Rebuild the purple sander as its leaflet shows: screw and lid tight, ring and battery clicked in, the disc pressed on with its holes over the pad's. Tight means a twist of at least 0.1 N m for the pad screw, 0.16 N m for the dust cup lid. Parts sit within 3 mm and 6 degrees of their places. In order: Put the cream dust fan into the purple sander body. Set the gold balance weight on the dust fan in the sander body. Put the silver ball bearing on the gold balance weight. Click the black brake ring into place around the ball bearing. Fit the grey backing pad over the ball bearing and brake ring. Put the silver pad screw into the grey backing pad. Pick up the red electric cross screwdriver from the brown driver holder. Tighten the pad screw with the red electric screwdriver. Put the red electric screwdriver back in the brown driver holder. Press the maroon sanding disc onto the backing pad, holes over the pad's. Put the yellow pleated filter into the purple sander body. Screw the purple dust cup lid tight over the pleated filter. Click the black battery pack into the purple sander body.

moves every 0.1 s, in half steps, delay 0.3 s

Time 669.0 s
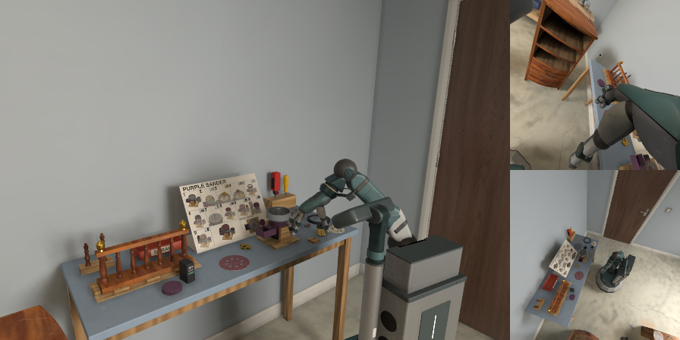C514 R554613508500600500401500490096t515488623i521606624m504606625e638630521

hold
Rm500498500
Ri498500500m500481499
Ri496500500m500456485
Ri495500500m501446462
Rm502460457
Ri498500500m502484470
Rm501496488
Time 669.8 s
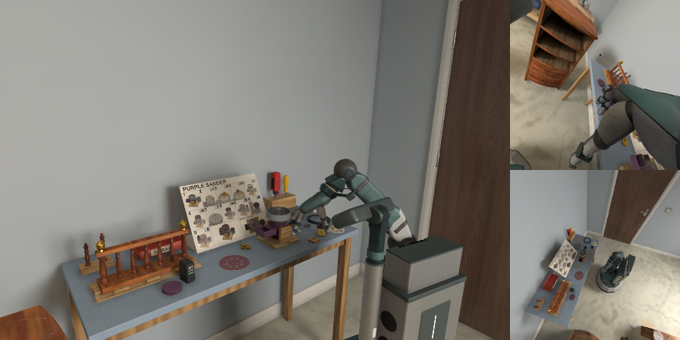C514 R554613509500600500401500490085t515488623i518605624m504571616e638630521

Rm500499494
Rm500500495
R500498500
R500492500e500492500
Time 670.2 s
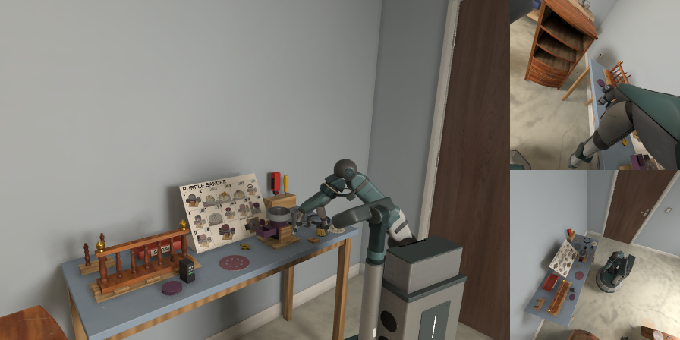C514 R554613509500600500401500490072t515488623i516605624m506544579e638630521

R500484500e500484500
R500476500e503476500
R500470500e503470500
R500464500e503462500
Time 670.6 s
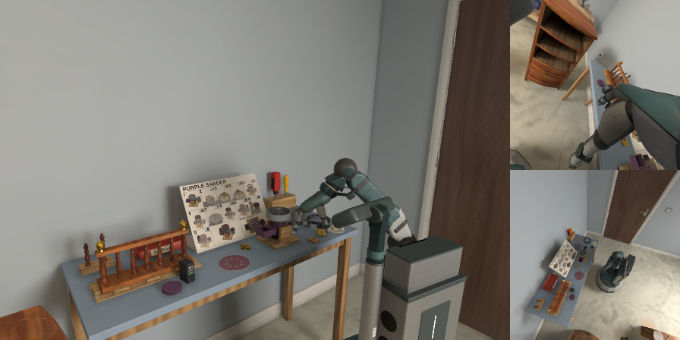C514 R554612509500600500401500490072t515488623i516606624m506544574e638630521

R500456500e500458500
R500450500e494454500
R500446500e490454498
R500448500e492456500
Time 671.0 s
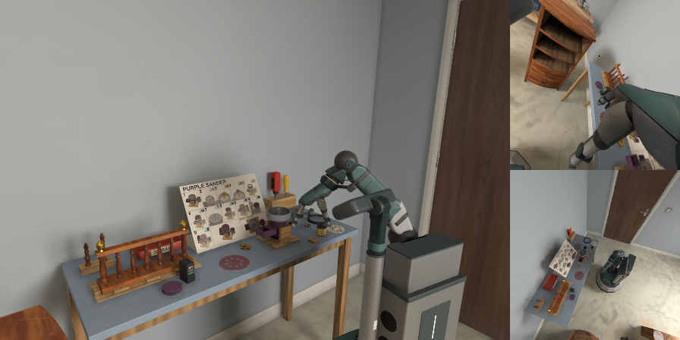C514 R554605508500600500401500490072t515488623i516606624m506544574e638623521

R500454500e497458500
R500458500e500458500
R500458500e500458500
R500460500e503458500
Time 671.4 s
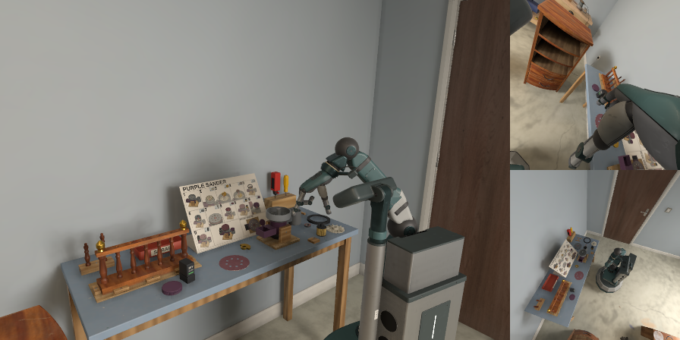C514 R554594508500600499401500490072t515488623i516606624m506544574e637614521

R500458500e503458500
R501456501e500456500
R500456500e500458500
R500458500e503458500
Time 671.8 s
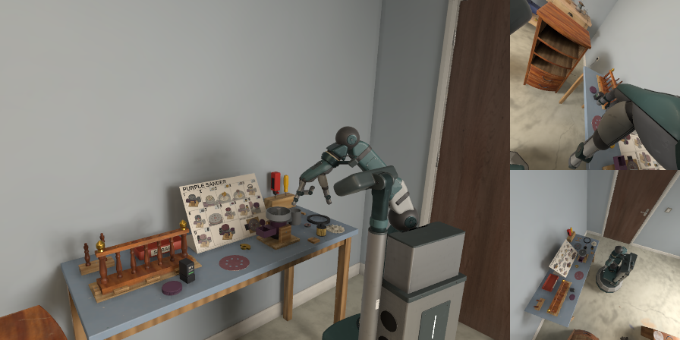C514 R554585508500600499401500490072t515488623i516606624m506544574e637605521

R500456500e500456500
R501458501e503456500
R500456500e500456500
R500456500e500456500
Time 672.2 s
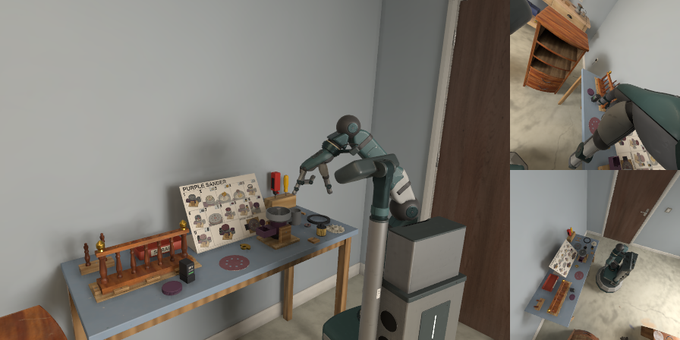C514 R554576508500600500401500490072t515488623i516606624m506544574e637596521

R500458500e501456501
R500456500e500456500
R500456500e503456500
R500456500e503456500
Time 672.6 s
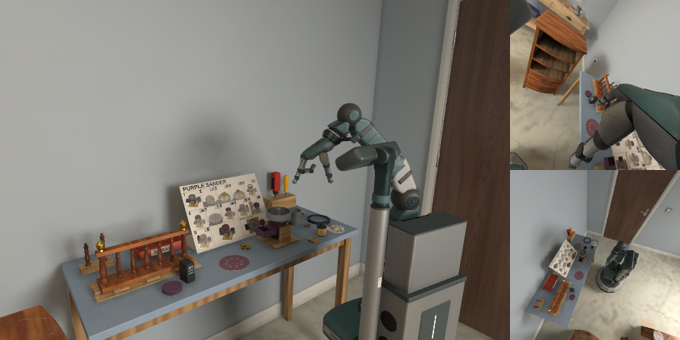C514 R554567509500600500401500490072t515488623i516606624m506544574e637586521

R501456501e500456500
R500454500e497458500
R499458499e500458500
R500460500e503458500
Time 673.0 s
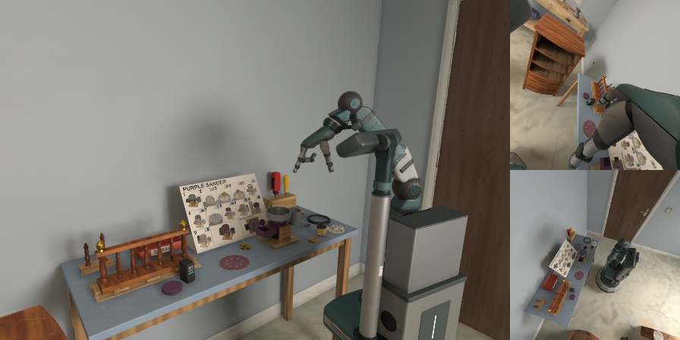C514 R554558509500600500401500490072t515488623i516606624m506544574e637577521

R501456501e500458500
R500456500e500458500
R500458500e500458500
R500458500e500458500
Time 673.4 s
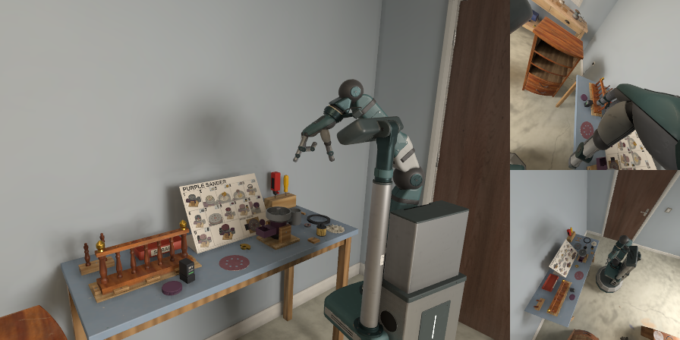C514 R554549509500600500401500490072t515488623i516606624m506544574e637568521

R500458500e500458500
R500458500e503458500
R501458501e503458500
R501460501e503458500
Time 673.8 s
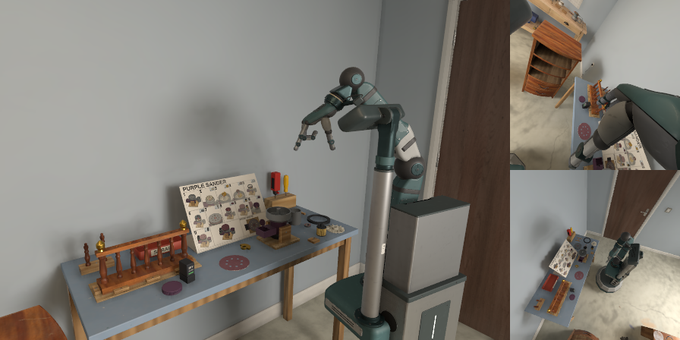C514 R554539508500600500401500490072t515488623i516606624m506544574e637557521

R500466500e508460500
R500474500e511464501
R500480500e507474502
R500488500e501488501
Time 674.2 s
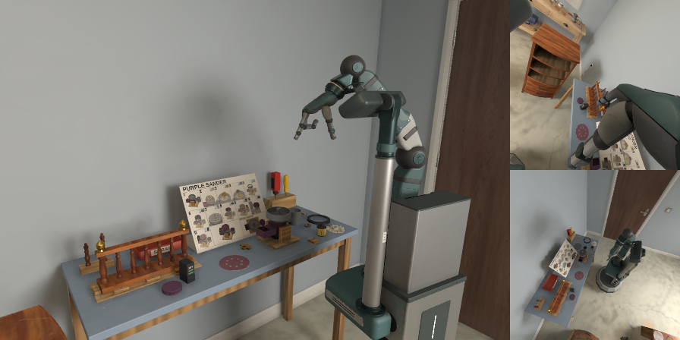C514 R554532509500600500401500490072t515488623i516606624m506544574e637550521

hold
hold
hold
R500500500
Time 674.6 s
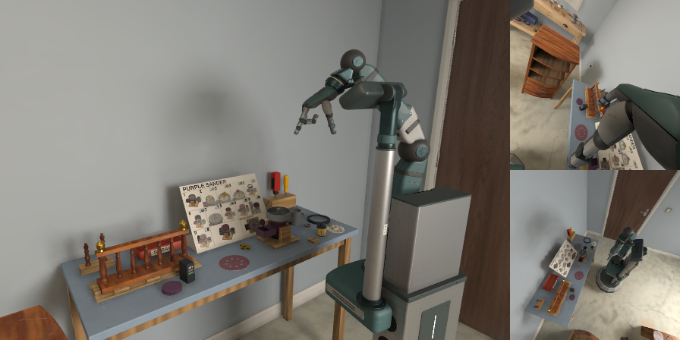C514 R554528509500600500401500490072t515488623i516606624m506544574e639545521

hold
R500498500
R500492500
R500486500e500486500
R500478500e503476500
R500470500e504466502
R500464500e503462500
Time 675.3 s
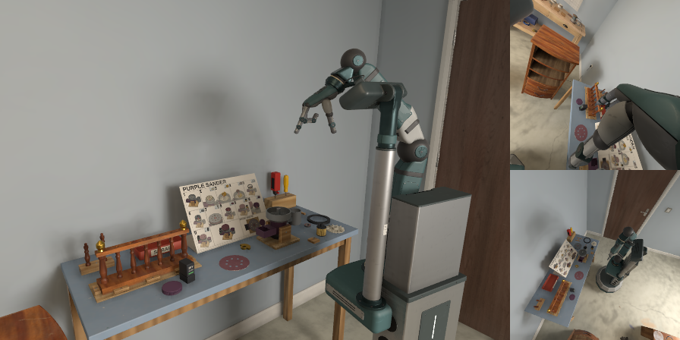C514 R554527509500600500401500490072t515488623i516606624m506544574e638545521

R500456500e500456500
R501450501e496454498
R501444501e489454499
R500448500e490456498
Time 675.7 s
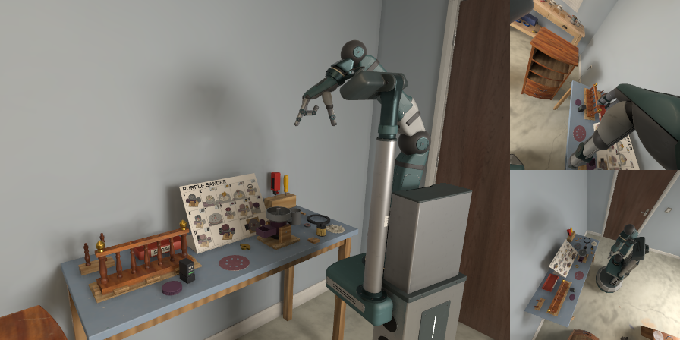C514 R554521508500600500401500490072t515488623i516606624m506544574e638539521

R499454499e494458500
R500458500e500458500
R500458500e500456500
R500456500e500456500
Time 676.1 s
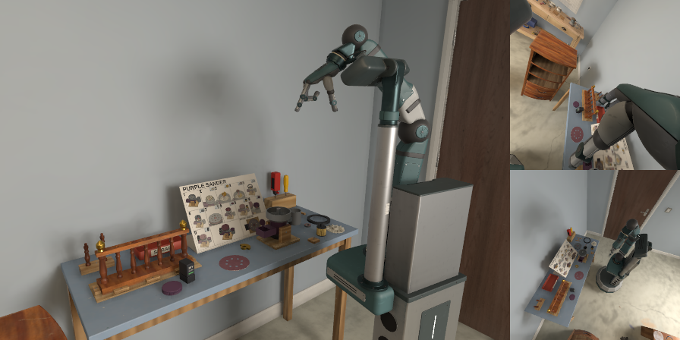C514 R554510509500600500401500490072t515488623i516606624m506544574e637529521

R500458500e503458500
R501456501e500456500
R501458501e503458500
R500456500e500456500
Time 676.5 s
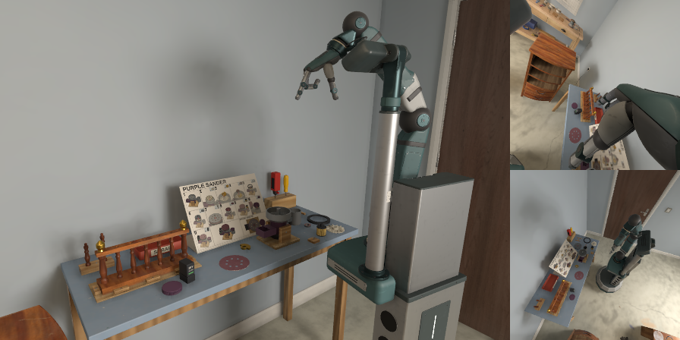C514 R554501508500600500401500490072t515488623i516606624m506544574e637520521

R500456500e501456501
R500454500e500456500
R500456500e501456501
R500456500e500456500
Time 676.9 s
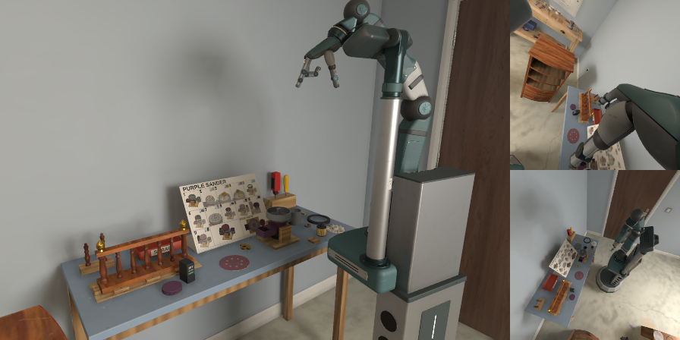C514 R554492509500600500401500490072t515488623i516606624m506544574e637511521

R500456500e500456500
R500454500e500456500
R500456500e503456500
R500456500e503456500
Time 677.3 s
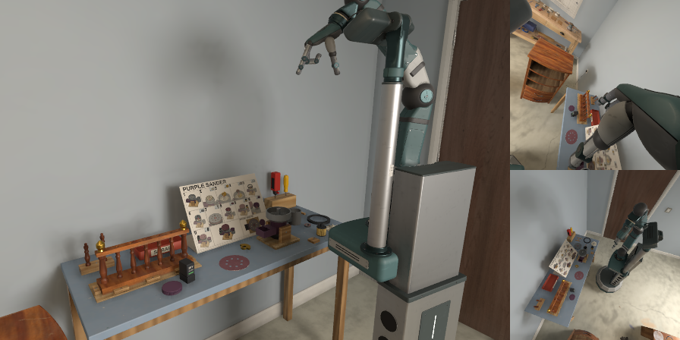C514 R554482509500600500401500490072t515488623i516606624m506544574e637502521

R501456501e500456500
R500458500e500458500
R500458500e500458500
R500456500e500458500
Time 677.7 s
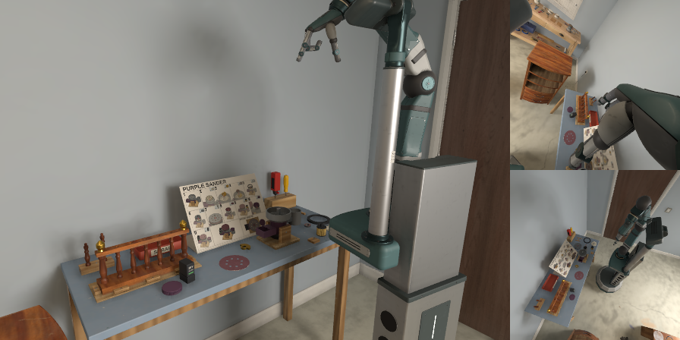C514 R554473509500600500401500490072t515488623i516606624m506544574e637492521

R500456500e500456500
R500456500e500456500
R500456500e501456501
R501456501e500456500
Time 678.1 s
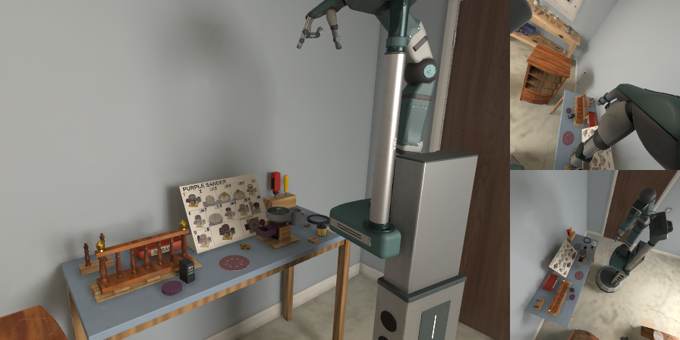C514 R554464509500600500401500490072t515488623i516606624m506544574e637483521

R501458501e503458500
R500458500e501458501
R500458500e500456500
R500460500e503458500
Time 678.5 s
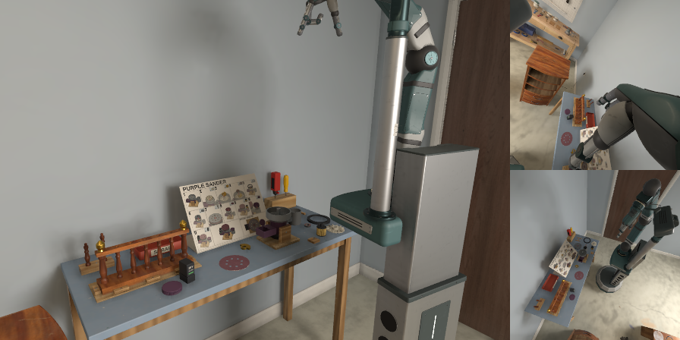C514 R554455509500600500401500490072t515488623i516606624m506544574e637474521

R500466500e508460500
R500474500e511466501
R500482500e506476500
R500490500e501490501
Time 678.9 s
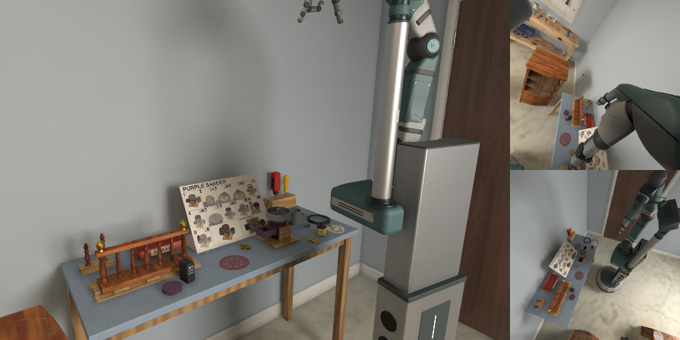C514 R554446509500600500401500490072t515488623i516606624m506544574e637465521

hold
hold
hold
R479502519503506500500t500511501i500489501
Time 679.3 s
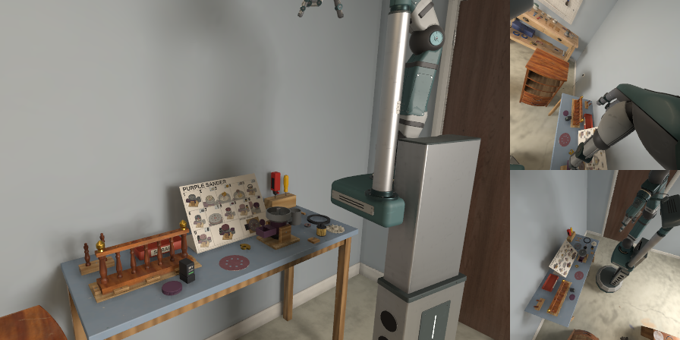C514 R554443509500600500401500490072t515488623i516606624m506544574e639460521

R455510543504512502500
R434522568506518500500t500514501i500486501
R428534587507522502500t500512500i500487500
R431544603507524502500t500512500i500487500
R442552609507524502500t500512500i500488500
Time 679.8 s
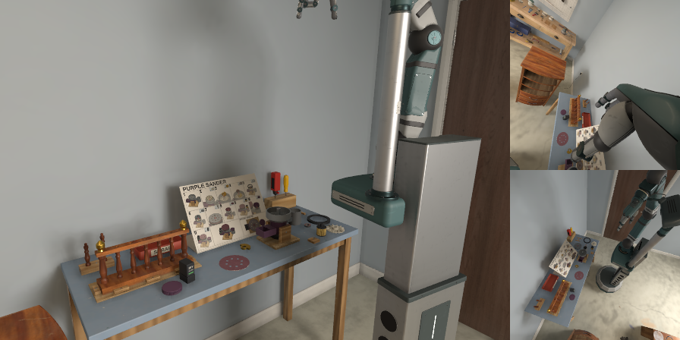C514 R550444512499600501400499494058t515496624i516596625m506544574e636460520

R453560612508522500500t500511500i500495500
R463566614508520500500t500508500i500495500
R476570613508520500500t500502500i500496500
R486572615508520500500t500502500
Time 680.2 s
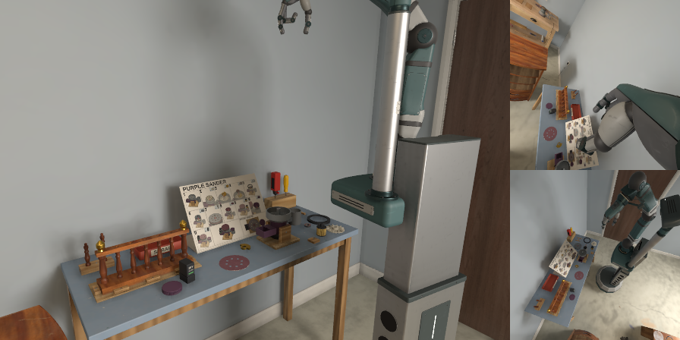C514 R535453531500600505401499510036t515511624i516580625m506544574e631459518

R496576614507520499500t501509498i501490498m500500499
R501580612507520499500t500502500i499500500m500499500
R510584610507520499500m500500501
R519586607507518499500i499504501m500500501
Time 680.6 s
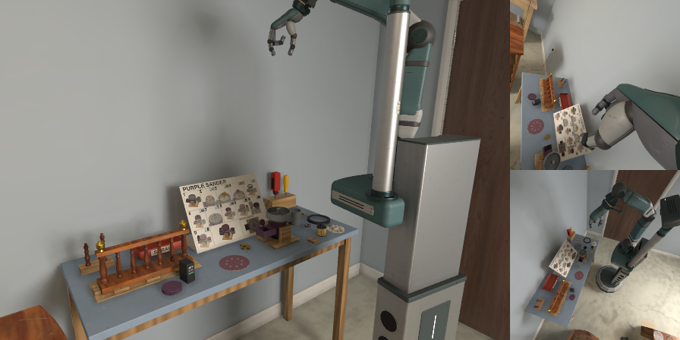C514 R529467553501600510403499524026t515518625i516575625m506544574e629459517

R527588602507518499500
R533588597507518499500t500499500
R541590593506518497500
R546592590506518497500
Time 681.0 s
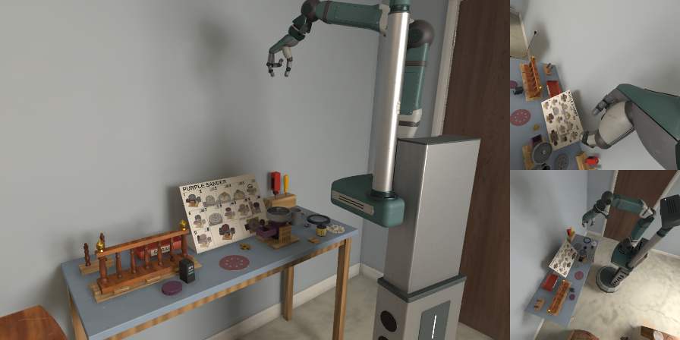C514 R530486577504599514408499539024t515520624i515574625m506544574e627459516

R551594586506518497500
R557596581506516497500
R561596574506516497500
R566598570504516496500
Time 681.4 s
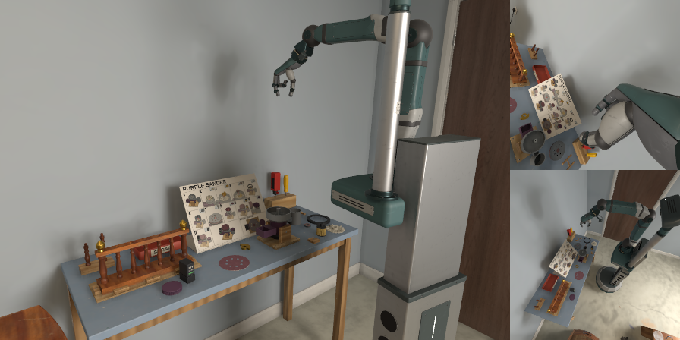C514 R537503594507599516413498549024t515520624i515574626m506544574e626458516

R569598564504516496500
R572598559504516496500
R577598552504516496500
R578600548504516496500
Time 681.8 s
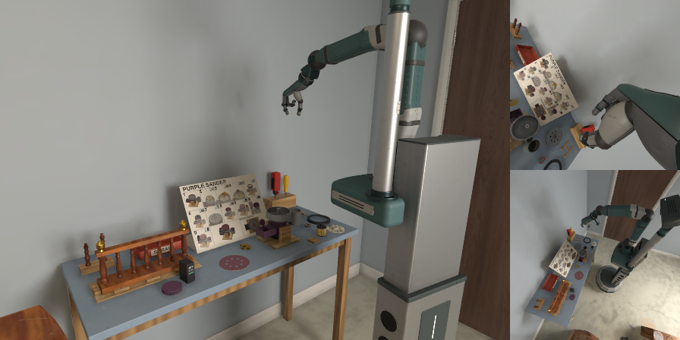C514 R548523609511598518419498559024t515519624i515574626m506544574e623458518

R580602544504516496500
R582602539504516496500
R582602534504516496500
R582604528504514496500
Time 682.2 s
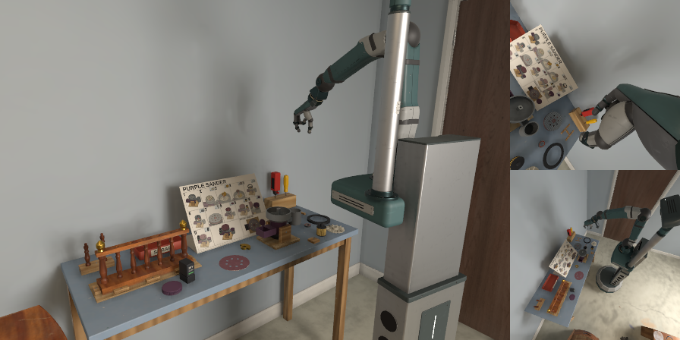C514 R562543620515597518426499567024t515519624i515574626m506544574e620458523

R582606525503514494500
R581608524502514496500
R575610524502514496500
R572612523502514496500
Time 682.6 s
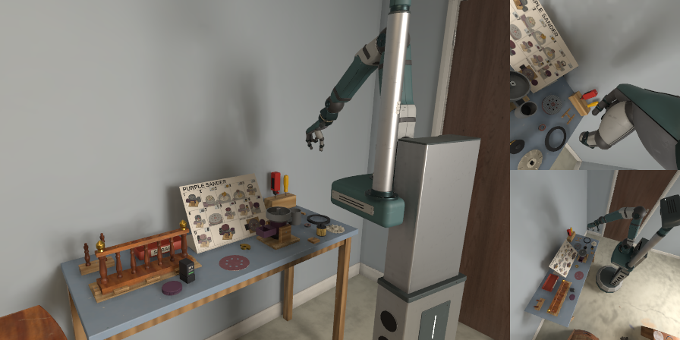C514 R578564627519596519434499575024t515519624i515574626m506544574e616459533

R565616522502512496500
R558618523503510497500
R551622524503508497500
R543624523503508497500
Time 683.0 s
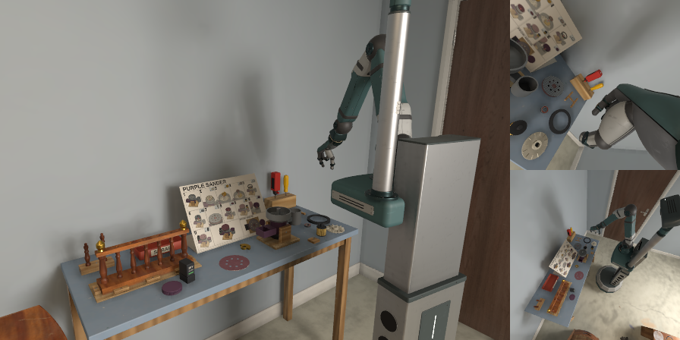C514 R593587632524596517442500581024t515519624i515574626m506544574e614465551

R533626521501506499500
R526628517501504499500
R518630514501502499500
R512628511501502499500
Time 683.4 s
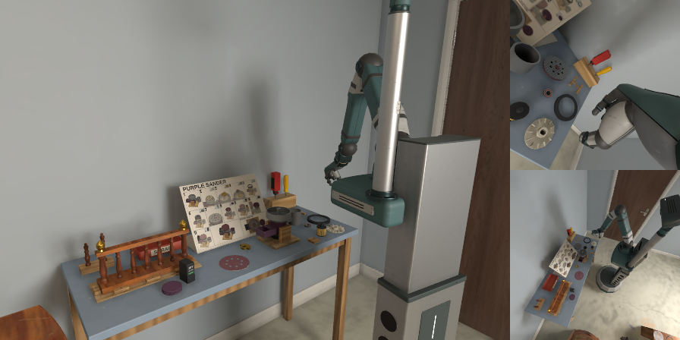C514 R604612637527595517447500585024t515519624i515574626m506544574e613478574

R507612505
R503590500
R501552499
R500520500
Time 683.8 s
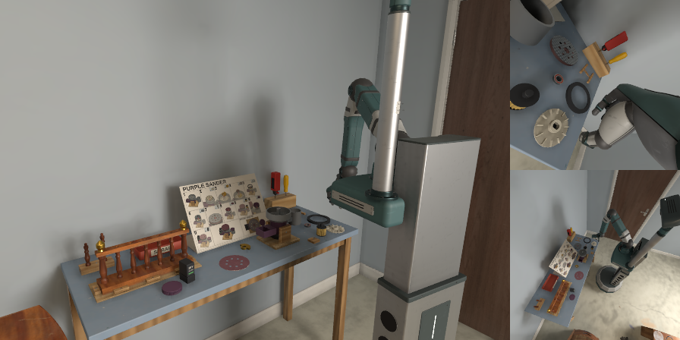C514 R608642640528595516450500586024t515519624i515574626m506544574e613506596

hold
hold
R499522499499502501500
R496546498
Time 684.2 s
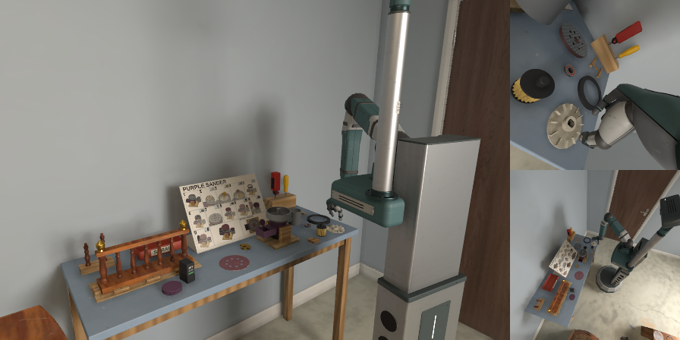C514 R608651640528594517450500586024t515519624i515574626m506544574e612512599

R497554500500502503500
R497546500500502503500
R499538499
R499530499
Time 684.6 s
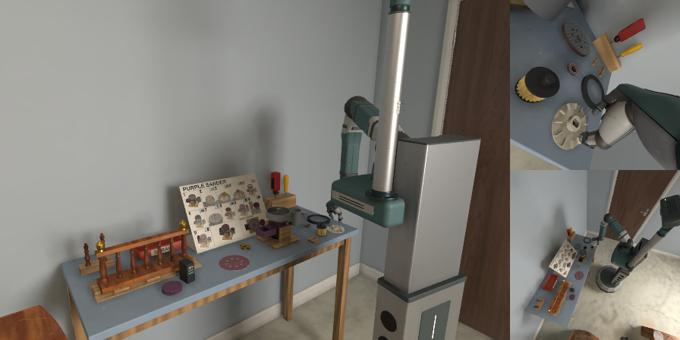C514 R608656640528595516450500587024t515519624i515574626m506544574e612517600

R500518500
R500508500
Ri500501500
Rt500505500i500495500
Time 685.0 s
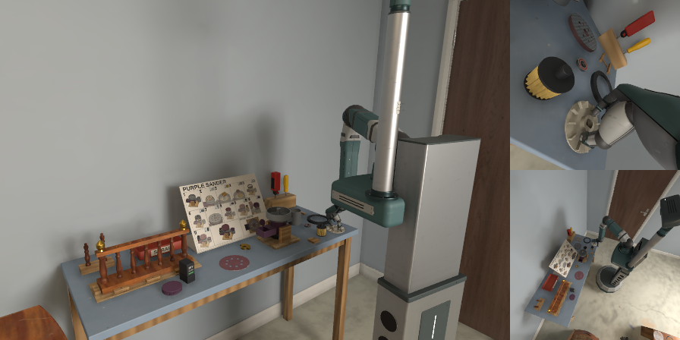C514 R608664640527595515451500587024t515520624i515574625m506544574e612525602

hold
hold
Rt501500500i501494500
Ri501494500
Ri501493500
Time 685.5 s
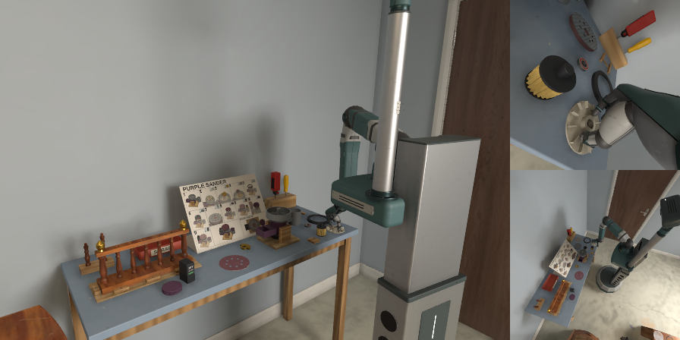C514 R608664640527595516451499587021t514522624i515572626m506544574e612525602

Ri501492500
Ri501492499
Ri501492499
Ri501492499
Ri501497500
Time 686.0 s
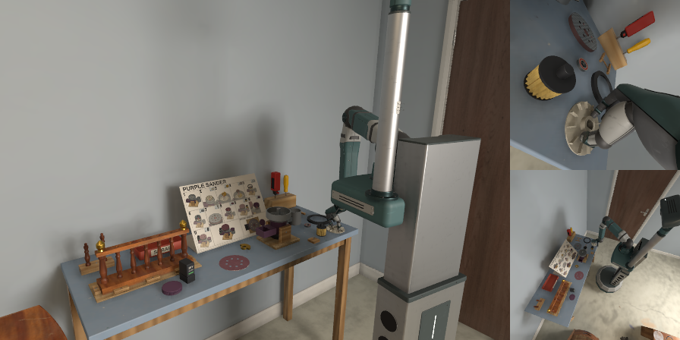C514 R607664640527595516451499587019t514520625i515567626m506544574e612525602

Rt501507499i501496499m500500499
Rt501510499i501494498m500500497
hold
Ri501492498m500500497
Rm500500497
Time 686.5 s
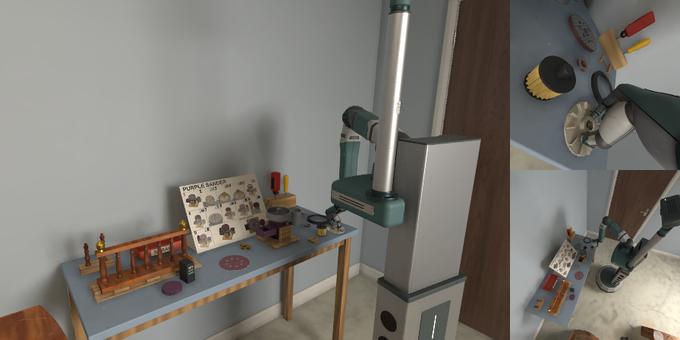C514 R608664640527595516451499587018t514520625i515563626m506544573e612525602

Rm500500497
hold
Rm500500497
R501506499499502501500
R503506500494514508500m500500497
R504506502489526518500
